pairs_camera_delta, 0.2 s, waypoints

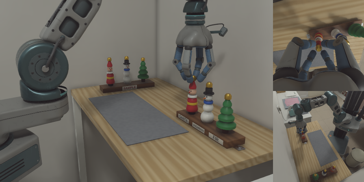R 180 -48 880, 3 95 30, -53 26 -80, 27, tips 0 -23 157, 23 0 158, 0 23 158, -23 0 158. Camera 370, -2 -95 -30

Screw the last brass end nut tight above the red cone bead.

position x=+0 y=+2 z=+1 rotation rx=-0.1 ry=-6.2 rz=-1.9 thumb thumb_x=+0 thumb_y=+0 thumb_z=+0 index index_x=+0 index_y=+0 index_z=+0 middle middle_x=+0 middle_y=+0 middle_z=+0 ring ring_x=-1 ring_y=+0 ring_z=+0
